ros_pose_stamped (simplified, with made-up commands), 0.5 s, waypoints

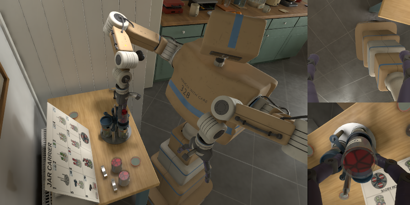R 341 -232 205, 0 0 -100, 75 66 0, 46, tips 0 -31 146, 0 32 146. L 295 196 273, 0 0 -100, -1 -100 0, 126, tips 0 75 146, 0 -74 147. Base. Camera 699 348 955, -50 -51 -70, -78 62 10
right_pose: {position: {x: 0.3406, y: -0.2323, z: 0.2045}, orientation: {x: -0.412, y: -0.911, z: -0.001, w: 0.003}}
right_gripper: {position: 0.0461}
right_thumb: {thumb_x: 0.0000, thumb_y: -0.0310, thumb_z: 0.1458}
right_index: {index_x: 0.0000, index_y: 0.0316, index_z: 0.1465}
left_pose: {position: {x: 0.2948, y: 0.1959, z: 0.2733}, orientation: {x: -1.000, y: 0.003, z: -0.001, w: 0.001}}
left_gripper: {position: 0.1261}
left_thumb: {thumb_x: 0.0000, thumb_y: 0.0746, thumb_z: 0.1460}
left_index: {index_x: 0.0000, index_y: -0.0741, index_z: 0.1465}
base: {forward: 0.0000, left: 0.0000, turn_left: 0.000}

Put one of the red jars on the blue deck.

right_pose: {position: {x: 0.3402, y: -0.2309, z: 0.1945}, orientation: {x: -0.417, y: -0.909, z: 0.001, w: 0.002}}
right_gripper: {position: 0.0319}
right_thumb: {thumb_x: 0.0000, thumb_y: -0.0135, thumb_z: 0.1410}
right_index: {index_x: 0.0000, index_y: 0.0056, index_z: 0.1385}
left_pose: {position: {x: 0.2948, y: 0.1958, z: 0.2732}, orientation: {x: -1.000, y: 0.003, z: 0.000, w: 0.000}}
base: {forward: 0.0000, left: 0.0004, turn_left: 0.000}
